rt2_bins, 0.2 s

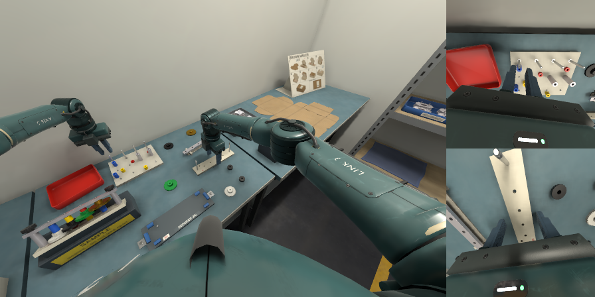R 578 4 34, 1 0 -100, -83 -56 0, 64. L 591 459 95, 7 2 -100, 39 -92 1, 20. Base. Camera 111 -6 543, 71 -5 -70, -7 -100 0

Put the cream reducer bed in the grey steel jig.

0 128 128 128 128 128 128 107 128 128 127 128 128 128 209 128 128 128
